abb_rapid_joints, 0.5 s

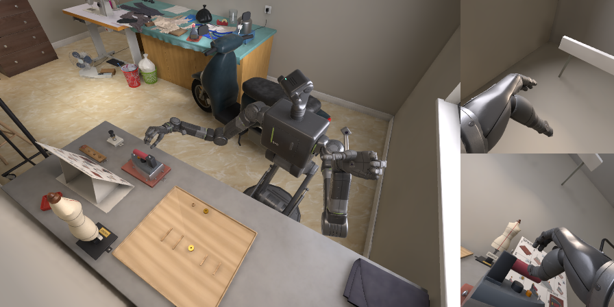R joints 20 32 44 78 106 -56 -75, 524 -567 182, 91 18 -38, 37 9 93, 40, tips 15 19 124, 24 74 125, 6 74 126, -10 40 66, -22 39 59. L joints 70 31 0 131 -3 -64 91, 411 309 663, 84 -32 44, 0 -81 -59, 96, tips 15 12 123, 21 -106 124, 4 -106 125, -13 -107 122, -28 -104 102. Torso joints 246. Base. Camera 902 328 1088, -52 -43 -74, -67 74 3
T_ROB_R: MoveAbsJ [20.2,32.4,43.8,77.8,105.7,-56.4,-74.6], vmax, fine, tool0;
T_ROB_R: g_MoveTo 39.8;
T_ROB_R: Set_thumb [14.9,19.2,124.3];
T_ROB_R: Set_index [24.1,73.9,125.4];
T_ROB_R: Set_middle [6.0,74.1,125.6];
T_ROB_R: Set_ring [-9.8,39.9,65.9];
T_ROB_R: Set_little [-21.5,39.1,59.4];
T_ROB_L: MoveAbsJ [69.5,31.1,-0.3,131.4,-2.9,-63.9,90.5], vmax, fine, tool0;
T_ROB_L: g_MoveTo 96.0;
T_ROB_L: Set_thumb [15.0,12.0,123.1];
T_ROB_L: Set_index [21.1,-105.7,124.2];
T_ROB_L: Set_middle [4.0,-106.2,125.3];
T_ROB_L: Set_ring [-12.6,-106.9,121.5];
T_ROB_L: Set_little [-28.1,-104.4,102.2];
Set_torso [246.5];
Set_base [0.0,0.0,0.0];

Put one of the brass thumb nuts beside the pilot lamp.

T_ROB_R: MoveAbsJ [20.3,32.4,43.8,77.7,105.7,-56.4,-74.7], vmax, fine, tool0;
T_ROB_R: g_MoveTo 55.3;
T_ROB_R: Set_thumb [14.9,-4.3,124.5];
T_ROB_R: Set_index [18.9,99.7,125.6];
T_ROB_R: Set_middle [5.0,44.5,92.2];
T_ROB_R: Set_ring [-9.9,39.8,65.8];
T_ROB_R: Set_little [-21.1,39.6,59.1];
